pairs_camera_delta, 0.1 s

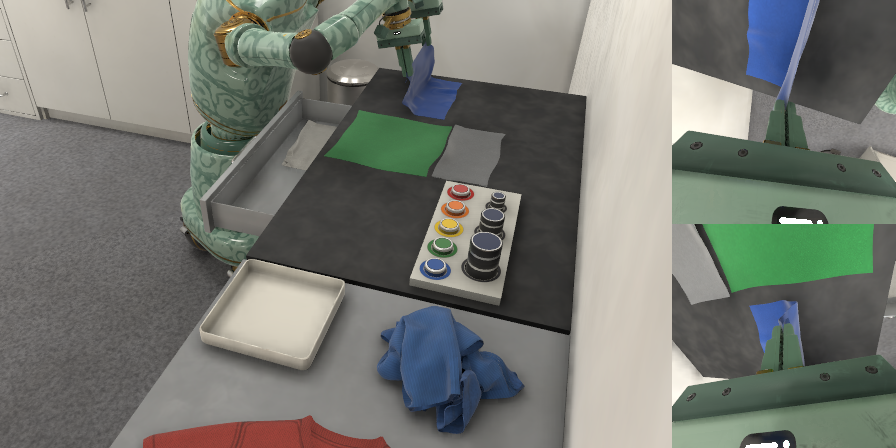R 181 -388 1582, 24 82 52, -91 1 41, 2. L 252 -511 1742, 24 82 52, -91 1 41, 2. Base. Camera 1553, 0 -79 -61

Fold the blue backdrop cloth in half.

R: position x=-16 y=+10 z=+14 rotation rx=+0.5 ry=-1.3 rz=+1.6 grip=-2 | L: position x=-14 y=+10 z=+16 rotation rx=+1.1 ry=-1.3 rz=+1.2 grip=-2 | base forward=+0 left=+0 turn_left=+0.0
